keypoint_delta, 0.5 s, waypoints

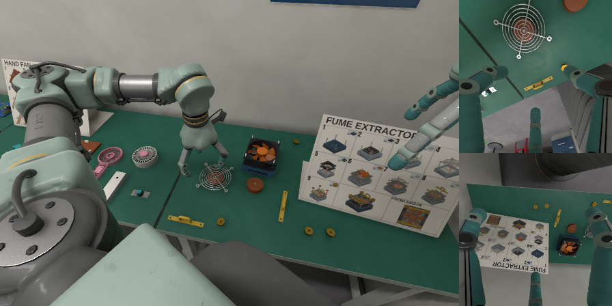R 306 213 217, 0 100 0, -79 0 62, 142, tips 0 -82 147, 71 41 147, -71 41 147. L -78 453 397, 0 100 0, 98 0 -20, 89, tips 0 53 147, 45 -26 147, -45 -26 147. Base. Head 38 46. Camera 645, 0 72 69, 100 0 0

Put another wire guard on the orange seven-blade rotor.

R501500501499501499499500499 L524616577542499490460499510t500520500i518489500m482489500 B500500500
